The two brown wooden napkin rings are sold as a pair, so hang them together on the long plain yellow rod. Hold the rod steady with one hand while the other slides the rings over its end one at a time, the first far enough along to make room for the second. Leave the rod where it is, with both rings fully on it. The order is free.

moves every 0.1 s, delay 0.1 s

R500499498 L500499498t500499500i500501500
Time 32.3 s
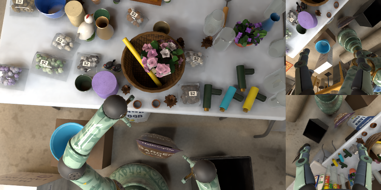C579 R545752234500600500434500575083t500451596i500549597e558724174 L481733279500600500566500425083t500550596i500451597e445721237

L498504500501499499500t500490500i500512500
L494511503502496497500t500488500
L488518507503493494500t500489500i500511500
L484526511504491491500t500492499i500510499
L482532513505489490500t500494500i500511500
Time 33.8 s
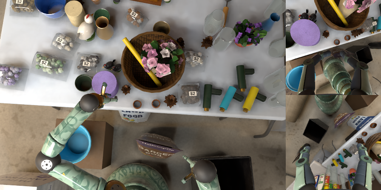C579 R545752234500600500434500575083t500450596i500549597e558724174 L469783306537587533590475464023t500520596i500486595e417752239

L515519532502485491500
L514515530502485491500i500498500
L513512529501486491500
L512510529501486491500
L511509528501486491500
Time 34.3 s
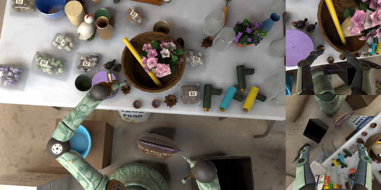C579 R545752234500600500434500575083t500450596i500549597e558724173 L478793324541579546591460489037t500524596i500476597e423760251

L510508527501486491500
L510507527501485491500
L509507526501485491500
L508506525501486491500
L509509524501487491500
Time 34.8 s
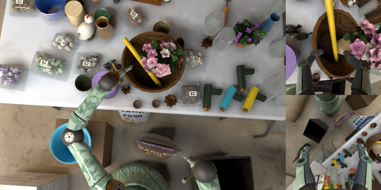C579 R545752234500600500434500575083t500450596i500549597e558724173 L483798341539571559582445513037t500524596i500476597e432775261

L512515523501489492500
L512518517501493495500
L510516509500497498500
L506510503500499500500
L502504500
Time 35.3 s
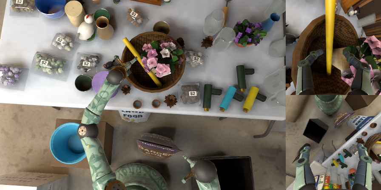C579 R545752234500600500434500575083t500450596i500549597e558724173 L489806351537567564574437524037t500524596i500476597e444787267

hold
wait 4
L499497497
L499497496
hold
hold
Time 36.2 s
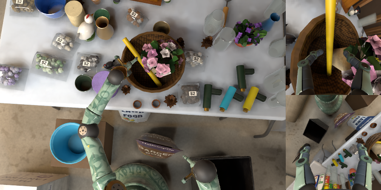C579 R545752234500600500434500575083t500450596i500549597e558724173 L489806351537567564574437524037t500524596i500476597e444787267

L504506501
L507514504
L510520506
L512524507
L511522506
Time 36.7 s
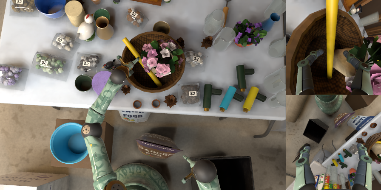C579 R545752234500600500434500575083t500450596i500549597e558724173 L492814353537567564574437524037t500524596i500476597e451792268

L509518505500500499500
L508515504
L507512502
L503505500
hold
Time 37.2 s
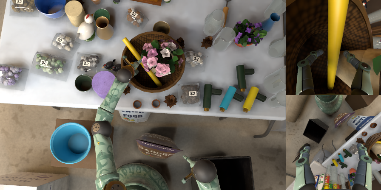C579 R545752234500600500434500575083t500450596i500549597e558724173 L497823356538567564573436524036t500524596i500476597e457795269

L500499498
hold
hold
hold
L500499497501500501500t500495500i500505500
hold
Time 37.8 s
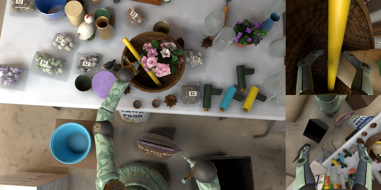C579 R545752234500600500434500575083t500450596i500549597e558724173 L497824357537567564574437523035t500523596i500477597e458795269

L500499498i500505500
Lt500495500i500505500
Li500505500
Lt500496500i500505500
Lt500501500i500505500
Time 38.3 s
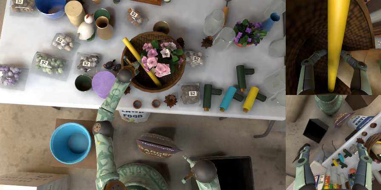C579 R545752234500600500434500575083t500450596i500549597e558724173 L497824357537567565574437523022t500517596i500484597e458795269

Li500505500
Lt500491497i500512495
Lt500474487i500532478
Lt500465473i500539456
Lt500465470i500539451
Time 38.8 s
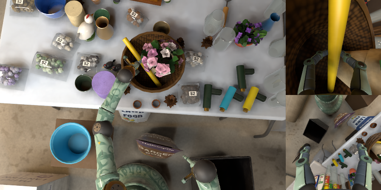C579 R545752234500600500434500575083t500450596i500549597e558724173 L497824357537567565574437523016t500515596i500488596e458795269

Li500539451
Lt500467473
Lt500468474i500540450
Lt500468475
hold
Lt500474483i500538464
Lt500490496i500521490
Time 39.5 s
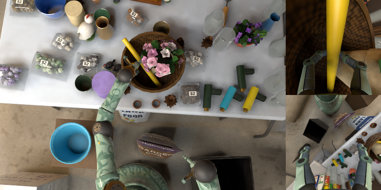C579 R545752234500600500434500575083t500450596i500549597e558724173 L497824357537567565574437523015t500513594i500487596e458795269

Lt500501500i500499500
Lt500503500i500497500
Lt500504500i500495500
Lt500508501i500490500
Lt500508502
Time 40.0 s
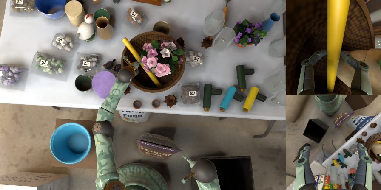C579 R545752234500600500434500575083t500450596i500549597e558724173 L497824357537567565574437523024t500518594i500483596e458795269

Lt500504502i500494501
Lt500501501
hold
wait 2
Lt500495500i500505500
L500498499500501500500
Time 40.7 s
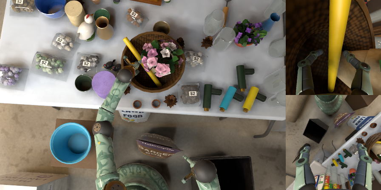C579 R545752234500600500434500575083t500450596i500549597e558724173 L497824357537567565574437523036t500524596i500476597e458795269

Lt500495500i500505500
Lt500495500i500506500
Lt500495500i500506500
Lt500501500i500506500
Lt500501500i500506500
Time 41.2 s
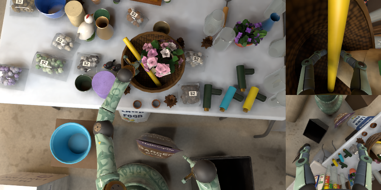C579 R545752234500600500434500575083t500450596i500549597e558724173 L497824357537567564574437523022t500517597i500484597e459795270

Li500506500
Li500506500
Lt500483494i500523488
Lt500469481i500537466
Lt500463468i500539446
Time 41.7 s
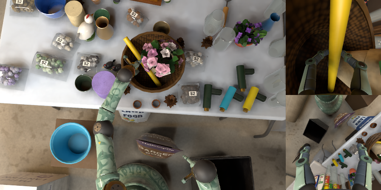C579 R545752234500600500434500575083t500450596i500549597e558724173 L497824357537567564574437523017t500517596i500489597e459795270

Lt500464469i500538448
Lt500465470i500539447
Lt500466473
Lt500468476i500541446
hold
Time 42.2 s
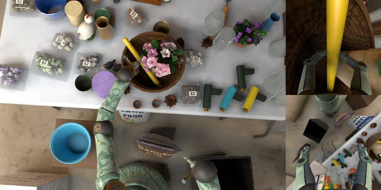C579 R545752234500600500434500575083t500450596i500549597e558724173 L497823357537567564574437523015t500513593i500487596e459795270

hold
Le505504500
Le508509499
Le509510498
Le511510498
Le512509498
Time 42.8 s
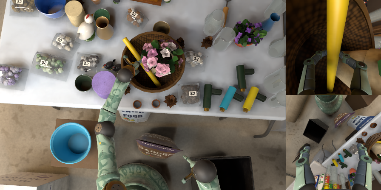C579 R545752234500600500434500575083t500450596i500549597e558724173 L497823357537567564574437523015t500513593i500487596e460798269

Le513508498
Lt500469477i500540445e512507498
hold
hold
hold
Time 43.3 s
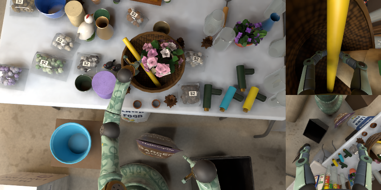C579 R545752234500600500434500575083t500450596i500549597e558724173 L497824357537567564574437523015t500513593i500487596e465802268

L496492495503498501500
L492484492506497502500
L489479490508497502500
L487476490509497502500
R500500498 L484472491510497502500e481503493
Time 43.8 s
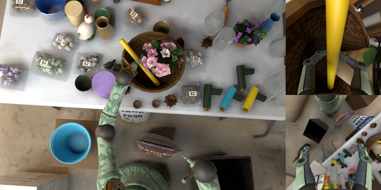C579 R545752234500600500434500575083t500450596i500549597e558724173 L494818355533563570575437521015t500513593i500487596e458804266

R500500499501500500500t500504500i500494500 L481468492511496502500e482501494
R500502501503497500500t500512500i500488500 L479466494511497502500
R499505504506494500500t500512500i500489500 L479465496511498502500
R498508507509492499500t500510499i500490499 L480463497509500501500
R498511509511490499500t500507500i500489500 L482462497507503500500t500469478i500540445
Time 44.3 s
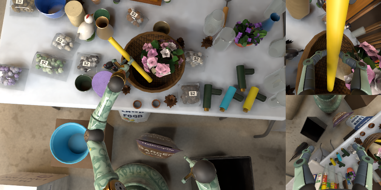C579 R545753235500600504431497572068t500460597i500539597e559724173 L483801352527548583577437512015t500513593i500487596e447803263

R498512511512488500500t500505500i500489500 L489464495506507498500
R498512511513488500500t500505500i500490500 L496467492504511496500
R498513511513488499500t500505500i500495500 L503473488501513496500e498493501
R498512511513488499500t500507500i500496500 L510482484500515496500e500498501
R498513512513488500500t500499500i500493499 L517490480500516496500e500503499
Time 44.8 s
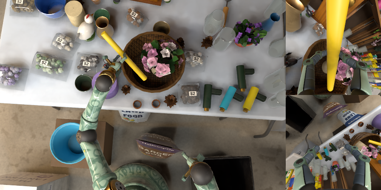C579 R544760242498596527417483553045t500469597i500526597e565727171 L479783349541540582574433495015t500513593i500487596e441797263

R498513512513488500500t500515497i500472490 L521496475501517497500
R498513512513487499500t500503500i500497500e510510501 L524502471502517498500
R498513512513487499500i500507501e510511501 L526507468504517500500
R498513512513488500500e511513502 L527511466506516501500
R498513511513488500500 L527513465508515502500
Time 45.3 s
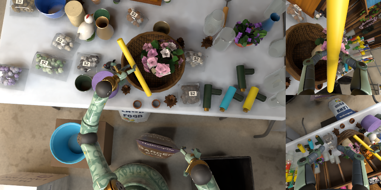C579 R543767250490587548407474526027t500477596i500515596e571733171 L492782335567535566566431470015t500513593i500487596e441803260

R498512511513488499500 L526515465510514502500
R498512512513488499500 L524517465511513503500
R498513512513487500500 L523518465511512503500
R498513512513487500500 L523518466512512503500
R498513512513488499500 L523519465512513503500
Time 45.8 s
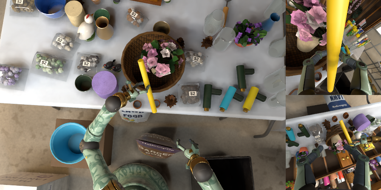C579 R541775259475571565404472493037t500476597i500524597e579745173 L508793314582527551556444439015t500513593i500487596e441817250

R498513512513488499500 L522519464512513503500e503518484
R498513512513488500500 L521519464512513503500
R497514514513488500500 L522519464511513503500
R492517520511490499500e498529519 L520519466510512503500
R488520525509492499500e492527523 L517517469509511503500
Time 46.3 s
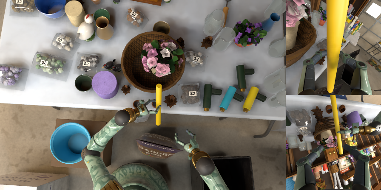C579 R540782266460556573408478467037t500476597i500524597e582757177 L519803297590523536543462418015t500513593i500487596e441824242

R488517522 L513513476507508502500t500469479i500539444
R490511515502499500500 L509508484505506501500
R494505507 L504503491
R498501501500500500500 L501500496
R500499498 Lt500466476i500538448
